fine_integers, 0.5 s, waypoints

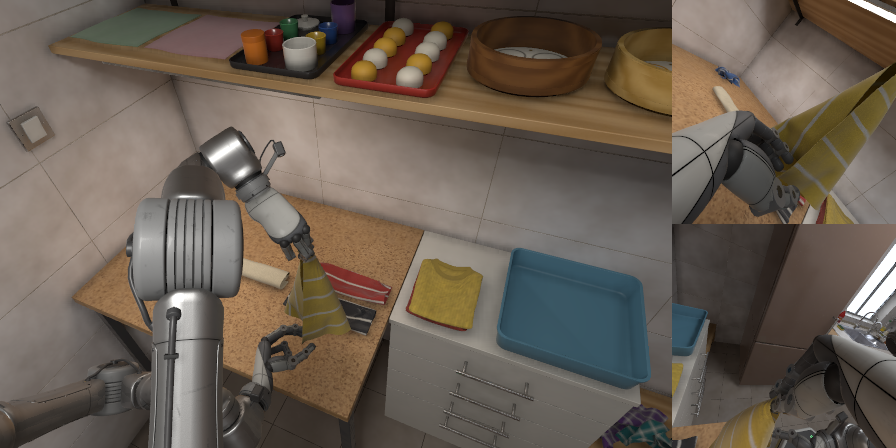R 629 -67 1216, 13 -16 -98, -51 -86 8, 0, tips 17 43 136, 26 53 135, 7 49 134, -11 46 60. L 571 -67 982, 81 -54 -20, -55 -83 0, 27, tips 15 -29 134, 25 -72 135, 7 -72 136, -11 -43 72. Base. Camera 176 -370 1806, 64 33 -69, 41 -91 -5
62875,-6709,121580,29030,-7822,2523,0,1706,4253,13583,2558,5346,13545,742,4881,13403,-1070,4623,5996,57057,-6750,98216,20955,-6350,17048,2746,1493,-2870,13446,2531,-7228,13499,663,-7244,13572,-1069,-4338,7172,0,0,0

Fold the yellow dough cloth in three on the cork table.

62886,-6639,121584,29022,-7827,2527,0,2021,6528,12755,2237,4280,13183,552,4298,13072,-1066,4538,6056,57055,-6744,98210,20957,-6350,17047,1028,1660,-3781,13447,2533,-6361,13587,662,-6211,13581,-1068,-4297,7122,-6,-3,-1
